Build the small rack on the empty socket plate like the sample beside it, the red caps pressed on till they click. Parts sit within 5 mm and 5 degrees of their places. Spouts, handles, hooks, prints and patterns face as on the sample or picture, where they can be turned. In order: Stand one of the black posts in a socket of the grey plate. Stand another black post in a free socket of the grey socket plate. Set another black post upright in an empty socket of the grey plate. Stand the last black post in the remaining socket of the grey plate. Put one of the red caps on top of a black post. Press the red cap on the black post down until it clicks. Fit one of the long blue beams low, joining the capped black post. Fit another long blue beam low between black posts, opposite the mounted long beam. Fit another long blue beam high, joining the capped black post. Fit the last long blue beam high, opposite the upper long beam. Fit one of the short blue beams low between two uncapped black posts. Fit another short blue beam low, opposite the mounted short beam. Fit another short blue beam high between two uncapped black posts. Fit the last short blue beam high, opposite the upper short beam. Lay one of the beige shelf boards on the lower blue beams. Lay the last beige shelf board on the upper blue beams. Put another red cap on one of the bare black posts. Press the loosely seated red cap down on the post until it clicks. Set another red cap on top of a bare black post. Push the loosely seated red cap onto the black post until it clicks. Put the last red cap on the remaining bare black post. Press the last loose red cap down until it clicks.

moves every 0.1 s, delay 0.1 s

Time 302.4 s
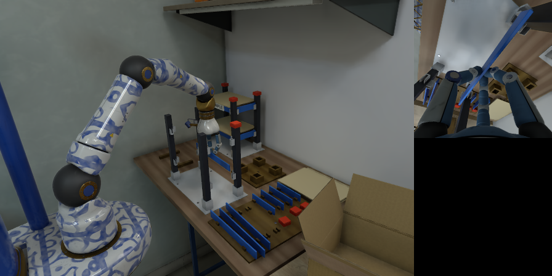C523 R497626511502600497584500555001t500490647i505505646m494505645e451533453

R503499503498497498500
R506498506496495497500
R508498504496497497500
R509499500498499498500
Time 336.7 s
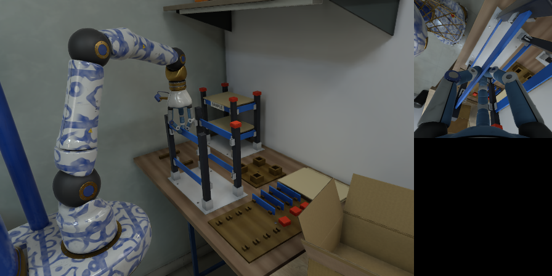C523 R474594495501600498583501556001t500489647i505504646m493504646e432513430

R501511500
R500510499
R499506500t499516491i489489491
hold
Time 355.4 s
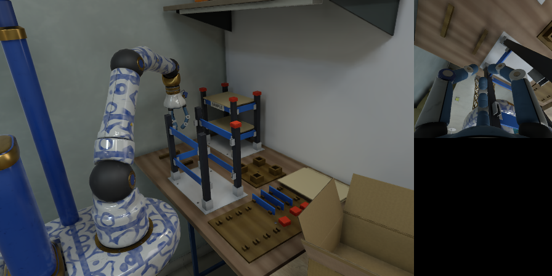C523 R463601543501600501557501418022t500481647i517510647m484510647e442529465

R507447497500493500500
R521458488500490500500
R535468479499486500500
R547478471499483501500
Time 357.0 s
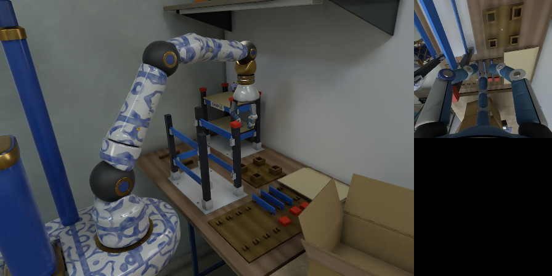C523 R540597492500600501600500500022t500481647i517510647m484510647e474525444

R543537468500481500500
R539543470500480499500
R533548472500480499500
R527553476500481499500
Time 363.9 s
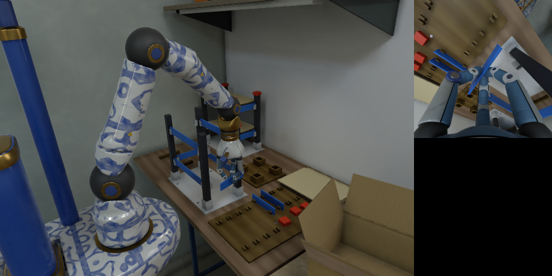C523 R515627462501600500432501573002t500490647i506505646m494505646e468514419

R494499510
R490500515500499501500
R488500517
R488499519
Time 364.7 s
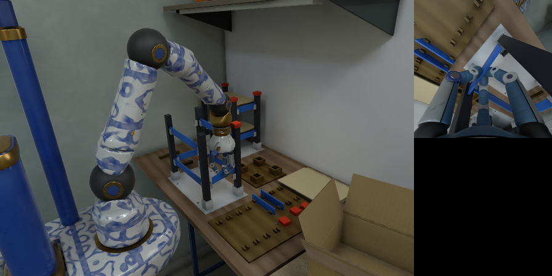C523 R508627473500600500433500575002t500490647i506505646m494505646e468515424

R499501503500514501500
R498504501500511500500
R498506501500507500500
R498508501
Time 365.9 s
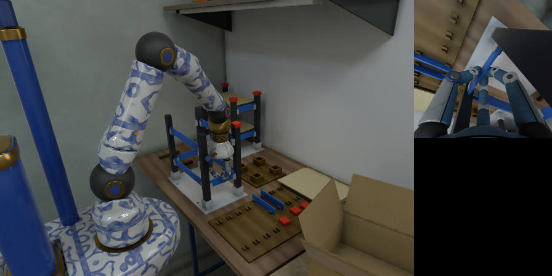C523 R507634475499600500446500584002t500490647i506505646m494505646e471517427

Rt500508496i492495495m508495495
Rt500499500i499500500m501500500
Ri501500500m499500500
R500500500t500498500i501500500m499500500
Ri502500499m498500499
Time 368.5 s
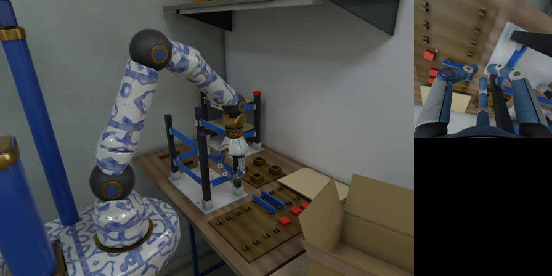C523 R523628463499600500477500597022t500481646i516509646m484510646e472516422

R528515503500533499500
R527515503500534499500
R527515503500534499500
R528515503500534499500
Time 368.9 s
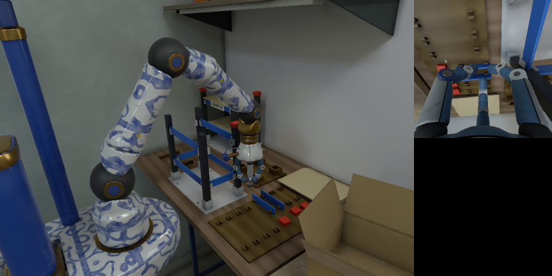C523 R533633464499600500521500598022t500481647i516509646m484510646e481522427

R527515504500534499500
R527515504500534499500
R527515504500533499500
R526515504500531499500
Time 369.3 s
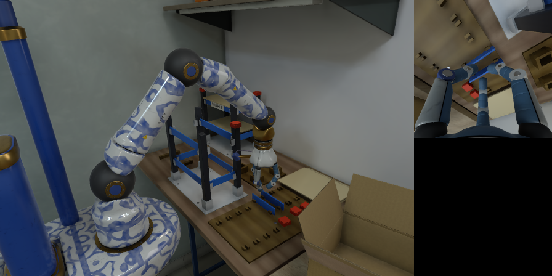C523 R546641466500600500569500572022t500481647i516509646m484510646e488530433

R522512503500527499500
R514508502500519499500
R508504500501510499500
R503501500501504499500
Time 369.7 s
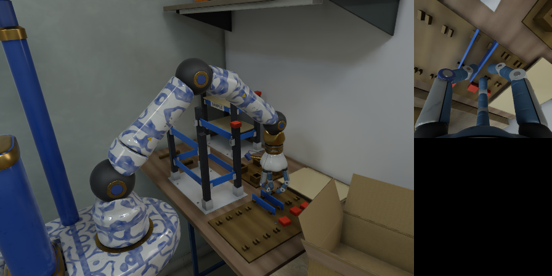C523 R552644466500600500584500554022t500481647i516509646m484510646e492535437

hold
hold
hold
hold
R500504500
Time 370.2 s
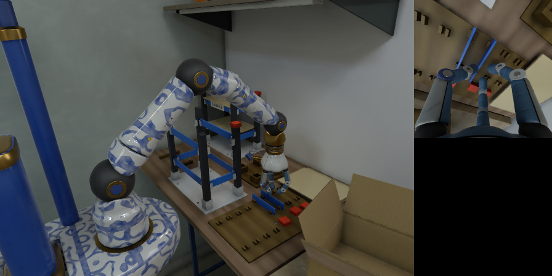C523 R552644466501600501585499553022t500481647i516509646m484510646e492535436

R499509500
R499514500
R498517500
R498516500
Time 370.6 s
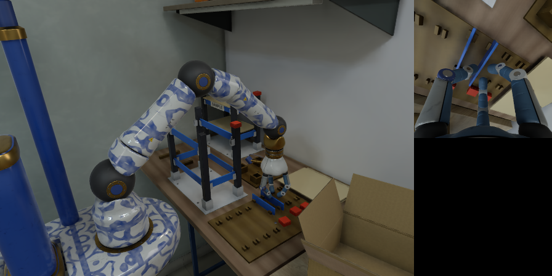C523 R552649466501600501585499553022t500481647i516509646m484510646e494537437

R499511500
R499506500
hold
hold
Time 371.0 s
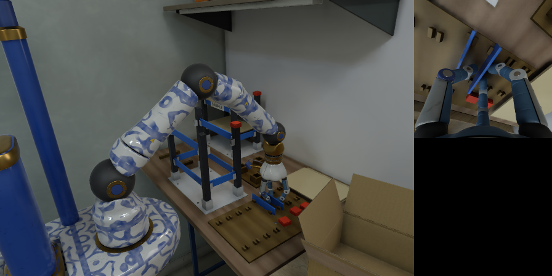C523 R551652466501600501585499553022t500481647i516509646m484510646e495539438

Rt500503500i498499500m502499500
Rt500505500i496498500m504497500
Rt500505500
Rt500505500i496498500m504497500
Rt500505500i496498500m504498500
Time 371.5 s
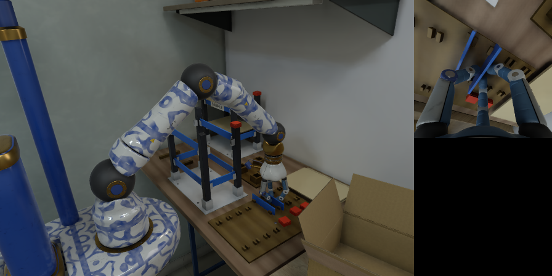C523 R551652466501600501585499553014t500486647i513507646m487507647e495539438

Rt500505500i496498500m504498500
Rt500500499i496498500m505497500
Ri500500499m505497500
Rt500500499i501500499m506496499
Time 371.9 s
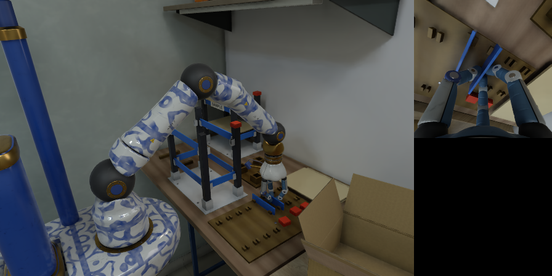C523 R551652466501600501585499553008t500487647i510506647m490506648e495539438

Rt500505498i496497498m504497497
Rt500510496i490494495m509494494
Rt500514493i484491491m513491490
Rt500514493i486491491m514490489
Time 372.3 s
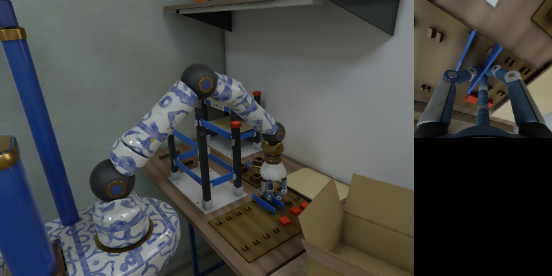C523 R551652466501600501585499553003t500489646i507505645m493505646e495539438

Rm514490490
Ri488491492
Rm513490491
hold
R500498500
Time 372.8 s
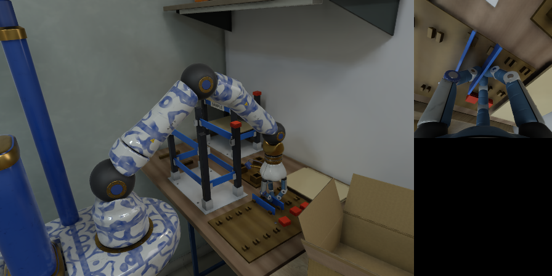C523 R551652466501600501585499553002t500489646i506505645m494505646e495539438

R500493500
R501486500i489490492m512489491
R502475502500502500500
R503465506500506501500
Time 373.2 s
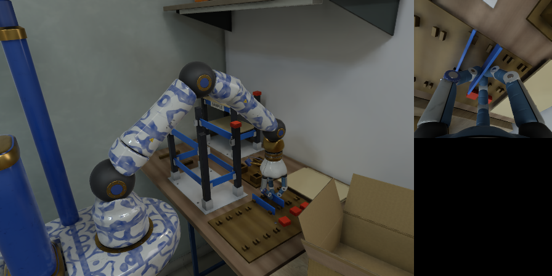C523 R552644467501600501586499551002t500489646i507504645m494504646e493536437

R506456515500512501500i486492491m515491490
R510450523500518500500
R511447528500521500500
R507447529500521500500
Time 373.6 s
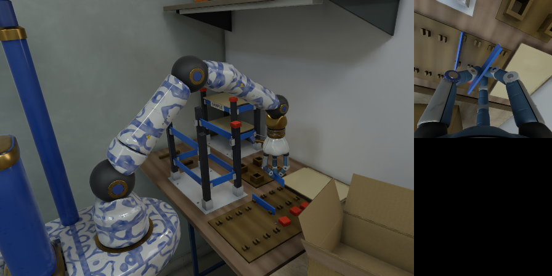C523 R555626475501600501595499531002t500489646i506505645m494505646e489533440

R496449532499519500500
R483452535499517500500
R471456537500514500500
R464461537500511500500
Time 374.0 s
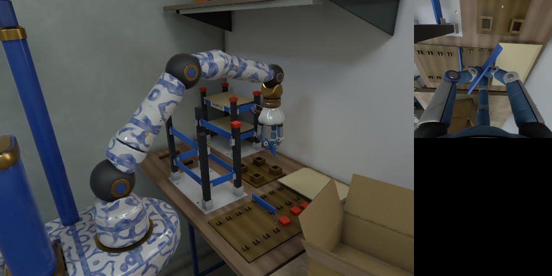C523 R549605490501600500600499506002t500489646i506505645m494505646e482531445

R459466536500509501500
R455469535500508501500
R453471534500507500500
R451473533500506500500i487490491
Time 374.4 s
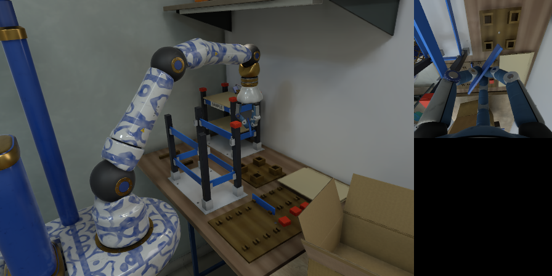C523 R528590507501600500600499493002t500489646i506505645m494505646e472527449

R450475533500505501500
R450477533500504501500
R449478533500504500500
R448479532500505500500
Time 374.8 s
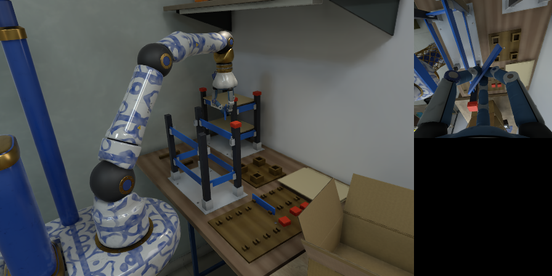C523 R510582519500600500599500487002t500489646i506505645m494505646e463525454

R447480531501506501500
R447482531501507501500
R446485530500510500500
R445491529500514500500
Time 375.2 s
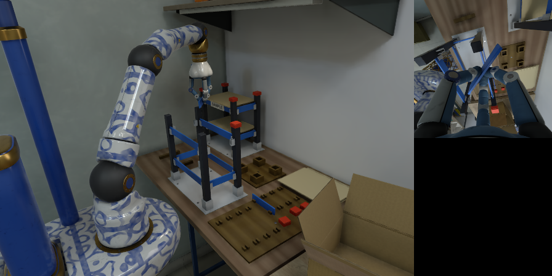C523 R487574533500600500597500476002t500489646i506505645m494505646e455528460

R449499524500519500500
R457507516500523501500
R471517505501526501500
R483527496501528500500
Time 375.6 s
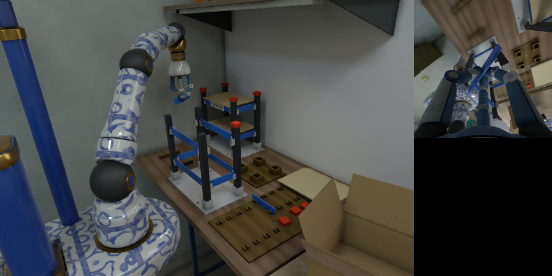C523 R469577540500600500585500447002t500489646i506505645m494505646e447529464

R496532488501528500500
R504533485501526500500
R507526486500519500500
R505516490500511500500
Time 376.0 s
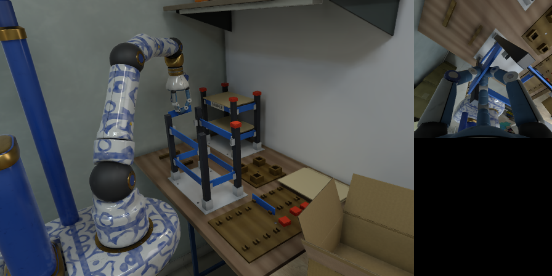C523 R469590535500600500560500420002t500489646i506505645m494505646e444524458

R502507495500505500500
hold
hold
hold
hold
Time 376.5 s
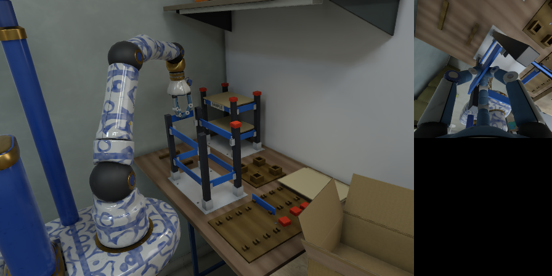C523 R470592534500600500556500417002t500489646i506505645m494505646e444523457

R502499497501496499500
R504499493502492498500
R502499489503491497500
R500499488502494497500
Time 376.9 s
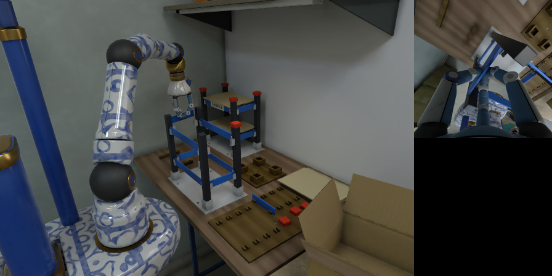C523 R471592531503600503563501423002t500489646i506505645m494505646e444521454

R500499490501501499500
R501500493500508500500
R503503496500510500500
R504506498500508500500
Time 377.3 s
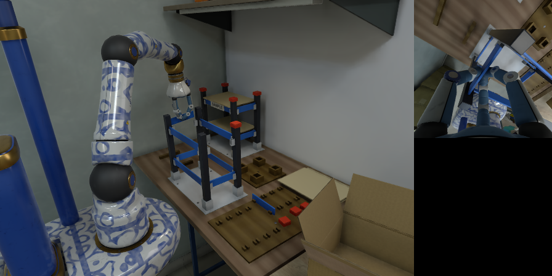C523 R471592528504600504558501418002t500489646i506505645m494505646e443519450

R504509498500505500500
R503510498
R501511499
R500512500
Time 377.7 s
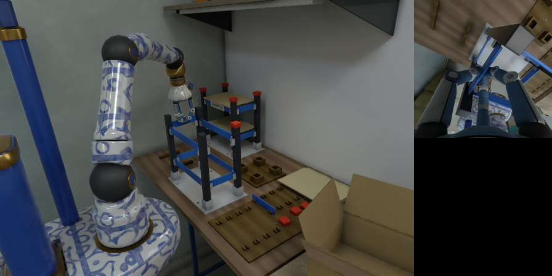C523 R472597528504600503554501416002t500489646i506505645m494505646e443519451

R500508500
hold
hold
hold
Rt500511494i489492492m512492491
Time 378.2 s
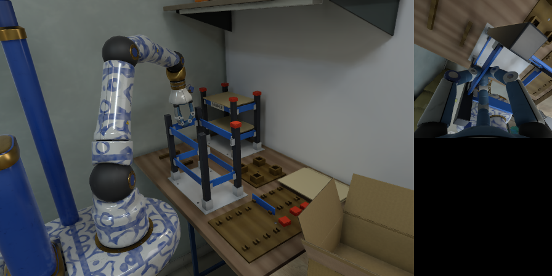C523 R472599528504600503554501416002t500489646i506505645m494505646e443519452

R500500500t500504497i496497497m504496496
Rt500496500i505502501m494502500
Rt500494501i509504502m491504501
Rt500494501i509504502m491504501
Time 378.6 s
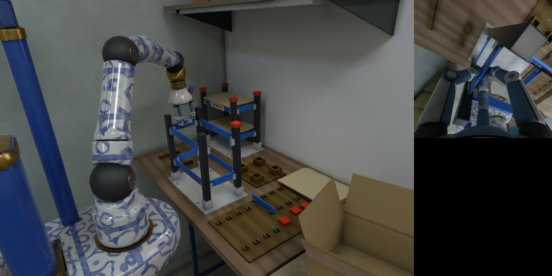C523 R472599528504600503554501416010t500485646i510507646m490507646e443519452

hold
Rt500499500i502501500m498501500
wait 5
R500501500
hold
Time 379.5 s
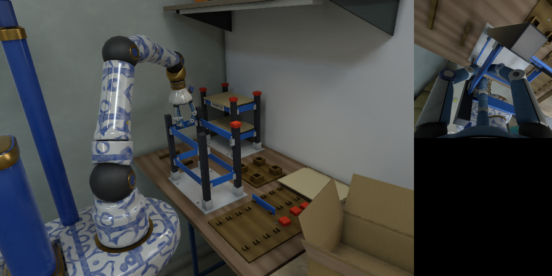C523 R472599528504600503554501416020t500482647i515509647m484509646e443519452

R500498500
R500493499
R501487497
R504480495
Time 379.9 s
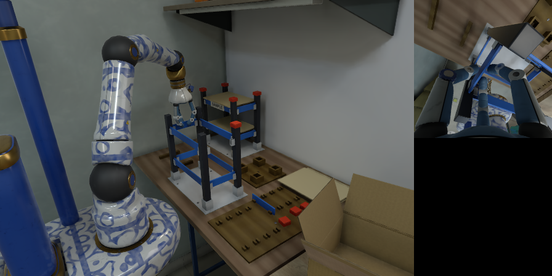C523 R472597527504600504554501416020t500482647i515509647m484509646e443519451

R510476487500498500500t500499500i501501500m499500500
R517474475500497500500
R525473464500495500500
R531470457499494500500
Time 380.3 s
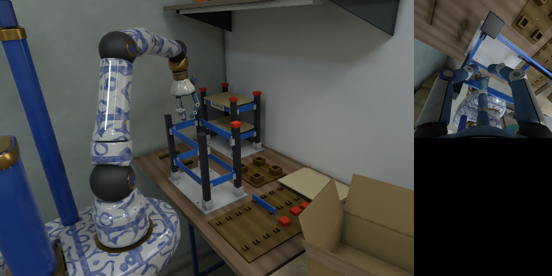C523 R479586518504600504558501418022t500481647i516510647m484509646e444514442

R535473453499494500500
R539480450499493500500
R542488450499492501500
R544495450499492501500
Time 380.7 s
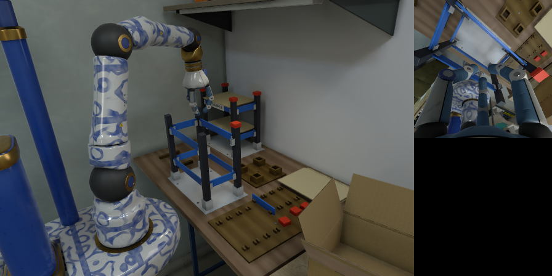C523 R494577497503600505566501425022t500481647i516510647m483509646e445510429

R545501451499492500500
R545505451499491499500
R546510452499490499500
R546515454499489500500
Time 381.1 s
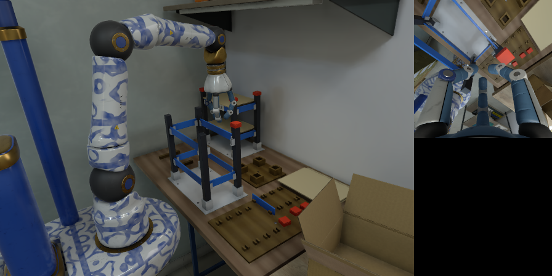C523 R513579476503600505575501434022t500481647i516510647m483509646e448509423

R544524459498485500500
R542534464498479500500
R537544472499474499500
R532552480499470499500
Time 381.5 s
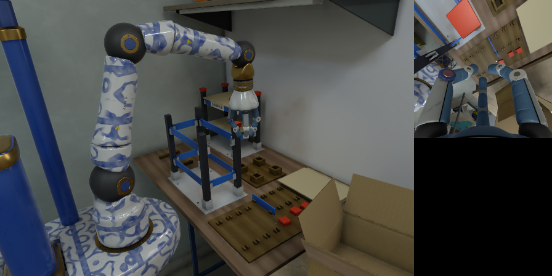C523 R530593460501600504591501458022t500481647i516510647m483509646e457512427

R526558488499467499500
R520561496498466499500
R515561501499465499500
R511562505499465499500
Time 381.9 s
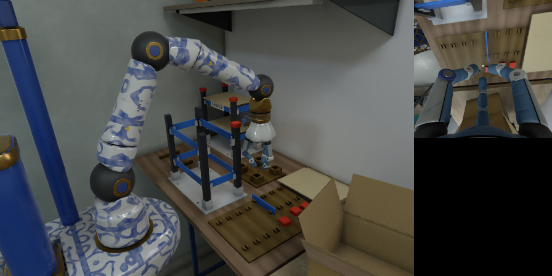C523 R540618457500600502600500506022t500481647i516510647m483509646e471519434

R509558508499467499500
R506552510499471499500
R503541509500477499500
R501527507500484500500
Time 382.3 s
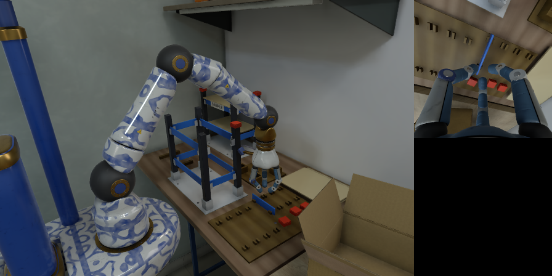C523 R543640460500600501589500546022t500481647i516510647m483509646e483528439

R500514504500491500500
R500505502
hold
hold
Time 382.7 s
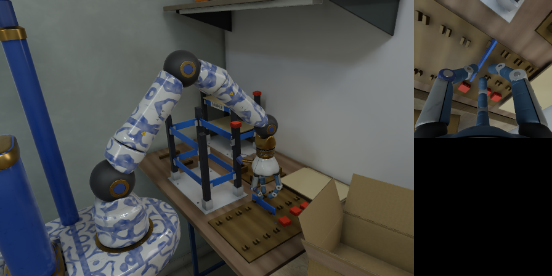C523 R543644461500600500585500553022t500481647i516510647m483509646e485530439

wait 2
R499504500
R499509500e501504505
R499514500
R499517500
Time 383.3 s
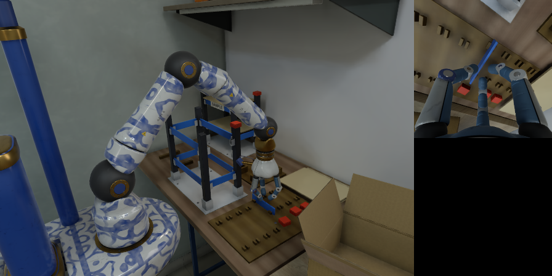C523 R543647461500600500585500553022t500481647i516510647m483509646e485531441

R499516500
R499512500501500500500
R499505500
hold
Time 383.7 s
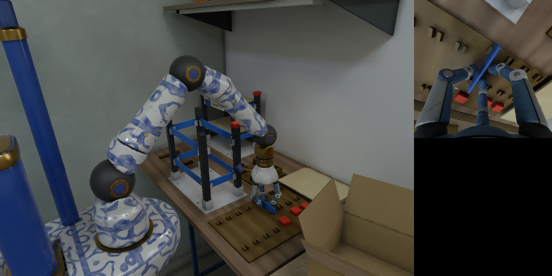C523 R543652461500600501585499553022t500481647i516510647m483509646e488534441

R500500500
Rt500504500i498498500m502499500
Rt500506500i496497500m504498500
Rt500506500i496497500m504498500
Rt500506500i495497500m504498500
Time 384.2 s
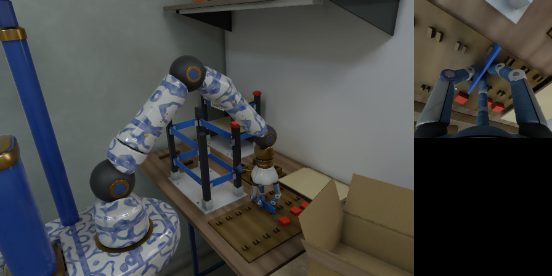C523 R543652461500600501585499553015t500486647i514508647m486508647e488534441

Rt500506500i495497500m504498500
Rt500501499i495497500m504498500
Ri499500500m505497500
Ri500500499m505497500
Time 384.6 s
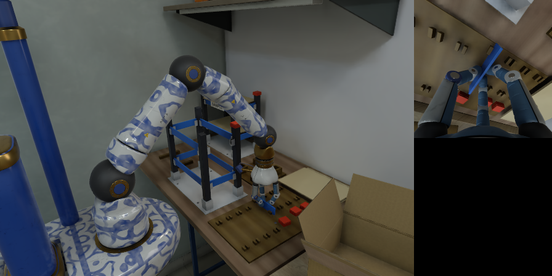C523 R543652461500600501585499553009t500488648i510506648m489507647e488534441

Rm506496499
Rt500502499i497498498m503498498
Rt500507497i491494496m508495495
Rt500512494i486491492m513492491
